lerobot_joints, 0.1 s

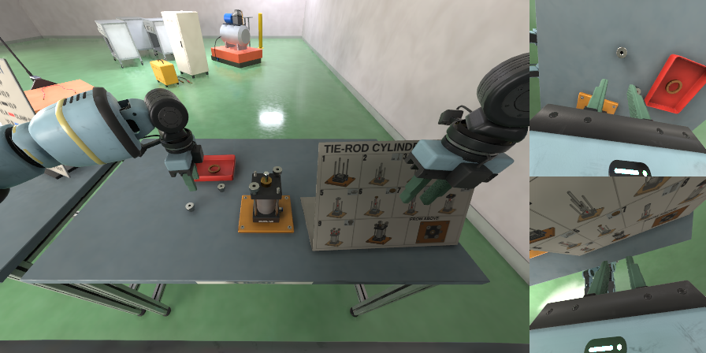R joints 123 65 -80 120 101 -102 -119, 417 -309 220, 1 1 -100, -9 -100 -1, 30. L joints 117 39 -89 94 90 -93 -27, 538 206 137, 0 2 -100, 99 14 0, 36. Torso joints 415. Base. Head 0 45. Camera 191 1 504, 71 0 -71, 0 -100 0
{"right_j1.pos": 123.4, "right_j2.pos": 65.3, "right_j3.pos": -80.2, "right_j4.pos": 119.9, "right_j5.pos": 101.2, "right_j6.pos": -102.3, "right_j7.pos": -118.8, "right_grip.pos": 27, "left_j1.pos": 116.9, "left_j2.pos": 38.9, "left_j3.pos": -88.6, "left_j4.pos": 94.3, "left_j5.pos": 90.4, "left_j6.pos": -93.0, "left_j7.pos": -26.8, "left_grip.pos": 32, "t1.pos": 415.0, "forward.pos": 0.0, "left.pos": 0.0, "turn_left.pos": 0.0, "pan.pos": 0.3, "tilt.pos": 45.0}

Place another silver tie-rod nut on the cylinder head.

{"right_j1.pos": 123.3, "right_j2.pos": 65.3, "right_j3.pos": -80.3, "right_j4.pos": 119.8, "right_j5.pos": 101.2, "right_j6.pos": -102.3, "right_j7.pos": -118.9, "right_grip.pos": 27, "left_j1.pos": 114.7, "left_j2.pos": 43.4, "left_j3.pos": -90.3, "left_j4.pos": 95.4, "left_j5.pos": 89.1, "left_j6.pos": -89.7, "left_j7.pos": -7.7, "left_grip.pos": 32, "t1.pos": 415.3, "forward.pos": 0.1, "left.pos": -0.1, "turn_left.pos": 0.0, "pan.pos": 0.3, "tilt.pos": 45.0}
